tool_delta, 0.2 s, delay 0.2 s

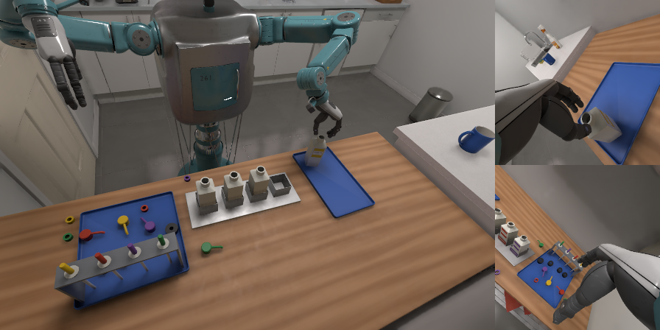R -354 316 480, 0 100 0, 43 0 -90, 96, tips 15 -12 123, 21 106 124, 4 106 125. L 335 542 665, 0 100 0, -100 0 0, 36, tips 15 -21 124, 24 -72 125, 6 -72 126. Base. Camera 710, 7 75 66, 100 -10 0

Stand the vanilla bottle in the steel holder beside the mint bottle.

R500499500 L499499517500499499495t500496500i500502500m500502500 B500500500
